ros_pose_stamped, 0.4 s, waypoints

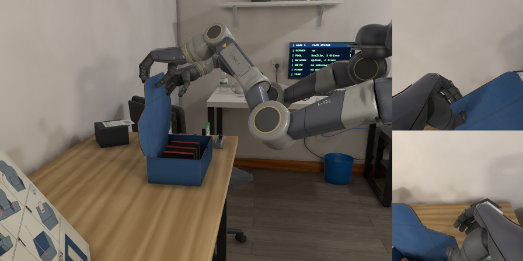R 698 -321 1014, 10 76 -64, 100 -7 7, 38, tips 15 20 124, 21 74 125, 4 73 125, -13 74 122, -28 76 109. L 703 -102 1088, 50 -14 -86, -87 0 -50, 21, tips 15 -30 124, 21 -66 125, 4 -65 125, -12 -65 122, -27 -67 109. Base. Camera 391 929 1238, 17 -95 -27, -98 -17 -1
right_pose: {position: {x: 0.6982, y: -0.3212, z: 1.0141}, orientation: {x: -0.653, y: -0.628, z: -0.330, w: 0.266}}
right_gripper: {position: 0.0382}
right_thumb: {thumb_x: 0.0148, thumb_y: 0.0202, thumb_z: 0.1244}
right_index: {index_x: 0.0211, index_y: 0.0736, index_z: 0.1255}
right_middle: {middle_x: 0.0044, middle_y: 0.0731, middle_z: 0.1250}
right_ring: {ring_x: -0.0127, ring_y: 0.0736, ring_z: 0.1217}
right_little: {little_x: -0.0275, little_y: 0.0763, little_z: 0.1089}
left_pose: {position: {x: 0.7032, y: -0.1018, z: 1.0878}, orientation: {x: -0.669, y: 0.693, z: -0.231, w: 0.135}}
left_gripper: {position: 0.0208}
left_thumb: {thumb_x: 0.0155, thumb_y: -0.0297, thumb_z: 0.1243}
left_index: {index_x: 0.0205, index_y: -0.0663, index_z: 0.1252}
left_middle: {middle_x: 0.0042, middle_y: -0.0647, middle_z: 0.1253}
left_ring: {ring_x: -0.0121, ring_y: -0.0648, ring_z: 0.1218}
left_little: {little_x: -0.0274, little_y: -0.0672, little_z: 0.1091}
base: {forward: 0.0000, left: 0.0000, turn_left: 0.000}

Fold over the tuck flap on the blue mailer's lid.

right_pose: {position: {x: 0.6982, y: -0.3213, z: 1.0141}, orientation: {x: -0.653, y: -0.628, z: -0.330, w: 0.265}}
right_gripper: {position: 0.0379}
right_thumb: {thumb_x: 0.0148, thumb_y: 0.0203, thumb_z: 0.1244}
right_ring: {ring_x: -0.0127, ring_y: 0.0738, ring_z: 0.1217}
left_pose: {position: {x: 0.7033, y: -0.1010, z: 1.0826}, orientation: {x: -0.669, y: 0.694, z: -0.231, w: 0.135}}
left_gripper: {position: 0.0086}
left_thumb: {thumb_x: 0.0150, thumb_y: -0.0359, thumb_z: 0.1244}
left_index: {index_x: 0.0205, index_y: -0.0600, index_z: 0.1252}
left_middle: {middle_x: 0.0042, middle_y: -0.0568, middle_z: 0.1253}
left_ring: {ring_x: -0.0121, ring_y: -0.0569, ring_z: 0.1218}
left_little: {little_x: -0.0274, little_y: -0.0592, little_z: 0.1091}
base: {forward: 0.0000, left: 0.0001, turn_left: 0.000}
